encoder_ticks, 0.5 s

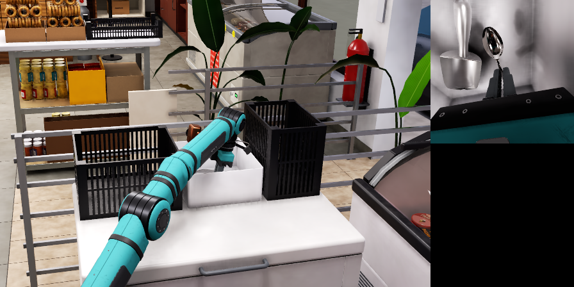R joints -3 53 30 9 105 -131, 1074 80 843, -15 14 -98, -71 -71 0, 6. Camera -586 -835 1756, 81 45 -38, 50 -87 3
2018,2655,2386,2147,3237,561,6

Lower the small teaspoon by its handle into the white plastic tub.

2018,2634,2471,2144,3169,551,5
